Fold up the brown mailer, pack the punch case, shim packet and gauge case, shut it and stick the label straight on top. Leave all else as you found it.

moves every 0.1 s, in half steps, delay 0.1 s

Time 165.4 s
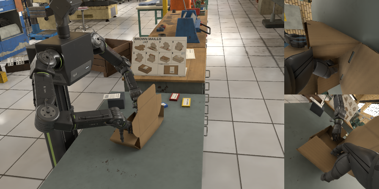C525 R468698553503600504546495589064t513502604i518577605m503580605r489580602l476581589e393636501 L496716608565572477543490590000t515468604i517458606m504462603r491465600l477460592e457653703

R491516503527512484500t500507500i500496500m500499500r500497500
R498518502532498479500t501516499i500492500m500496500
R504518499534492478500t500499500i500500501m500498500
R506516501534490478500t500495500i500502500
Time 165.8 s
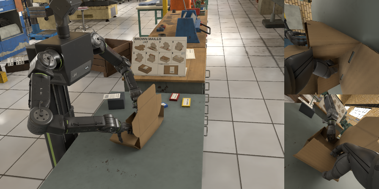C525 R467700555512598519554478581052t513509604i518572605m504576605r489575602l477577591e386639501 L496716608565572477543490590000t515468604i517458606m504462603r491465600l477460592e457653703

R506516503534488478500i500505500
R505512507532488479500t500497500
R505508509529490483500 Li498523487r500501500
R506502513520490487500i500499500e512524522
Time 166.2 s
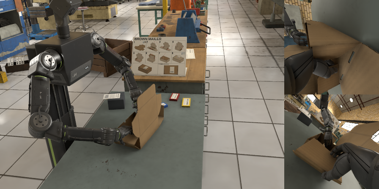C525 R468702556522589539544455578058t513504604i518575605m504574605r489575602l477576591e383647507 L496716608565572477543490590000t515468604i517458606m504462603r491465600l477460592e457653703

R507498515511492494500
R507496517500494498500 Lr501502499
R507494519495494503500m500500501
R507494519489494506500
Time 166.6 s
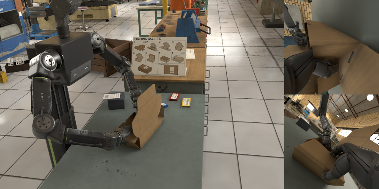C525 R470702559524584548537446576058t513504605i518574605m504574605r489575602l477576591e386650510 L496716608565572477543490590000t515468604i517458605m504462603r491465600l477460592e457653703

R508494522485496507500 Lr499500500
R508494524480498509500t500501500
R510496526476500512500
R509498528471500513500t500502500m500500499 Lr501503499
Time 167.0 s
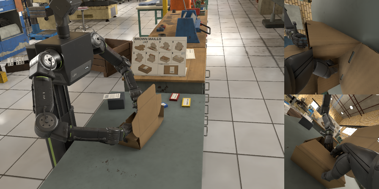C525 R471702562520589542537454580058t513504604i518574605m504574606r489575602l477576591e389648509 L496716608565572477543490590000t515468604i517458605m504462603r490465600l477460592e457653703

R509502528467500515500
R508506526465500516500
R508512522465500516500
R505514515465500514500t500503500e553474501
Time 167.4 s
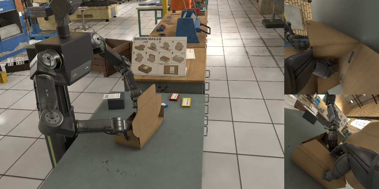C525 R472702566511596524541474587058t512503604i518574605m504574605r489575602l477576591e396643507 L496716608565572477543490590000t515468604i517458605m504462603r490466600l477460592e457653703

R505516509469500513500
R501512504476502510500
hold
R500502502t500504501
